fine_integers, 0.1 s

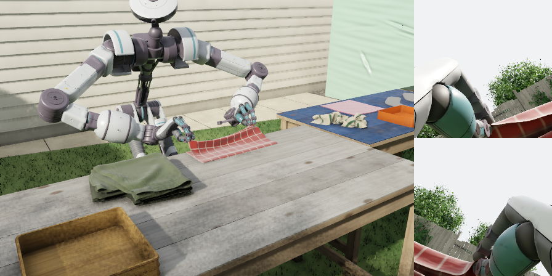R 690 -100 868, 91 26 -31, 30 8 95, 0, tips 21 40 152, 29 54 152, 7 52 150. L 662 244 869, 94 -16 -30, -29 6 -95, 0, tips 19 -42 153, 29 -53 151, 7 -57 153. Base. Camera 2004 -803 1383, -81 48 -33, 52 86 -2
69036,-10027,86827,12659,16677,12146,0,2069,4046,15228,2916,5444,15197,707,5236,14975,66239,24409,86870,-13170,15804,-11504,0,1892,-4161,15293,2890,-5326,15147,722,-5653,15270,0,0,0

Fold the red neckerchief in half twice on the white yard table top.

68108,-9989,85844,12210,16173,12596,0,2509,6636,14207,2872,4179,14552,695,5081,14885,65374,24395,85809,-12775,15319,-11916,0,2510,-7211,14086,2852,-4086,14540,658,-5071,14985,5,3,0
